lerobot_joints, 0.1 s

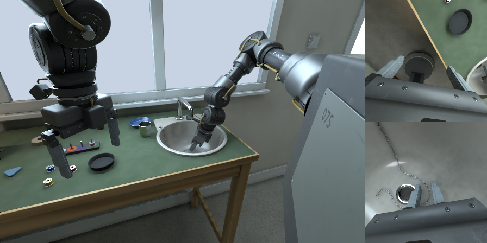R joints -61 121 20 123 -31 -33 -53, 463 -452 731, 44 -10 -89, 12 -98 17, 26. L joints 135 -8 -131 90 -41 44 -168, 511 -5 964, 0 0 -100, 0 -100 0, 110. Torso joints 599. Camera 208 175 1184, 40 -81 -43, -90 -44 1
{"right_j1.pos": -60.6, "right_j2.pos": 121.4, "right_j3.pos": 19.9, "right_j4.pos": 123.5, "right_j5.pos": -30.6, "right_j6.pos": -33.1, "right_j7.pos": -53.0, "right_grip.pos": 24, "left_j1.pos": 135.0, "left_j2.pos": -8.1, "left_j3.pos": -130.9, "left_j4.pos": 90.2, "left_j5.pos": -41.0, "left_j6.pos": 44.3, "left_j7.pos": -168.4, "left_grip.pos": 100, "t1.pos": 598.6}

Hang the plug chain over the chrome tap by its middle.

{"right_j1.pos": -62.3, "right_j2.pos": 120.8, "right_j3.pos": 20.0, "right_j4.pos": 121.9, "right_j5.pos": -27.3, "right_j6.pos": -33.2, "right_j7.pos": -61.5, "right_grip.pos": 24, "left_j1.pos": 134.9, "left_j2.pos": -8.2, "left_j3.pos": -131.0, "left_j4.pos": 90.1, "left_j5.pos": -40.9, "left_j6.pos": 44.3, "left_j7.pos": -168.5, "left_grip.pos": 100, "t1.pos": 598.6}
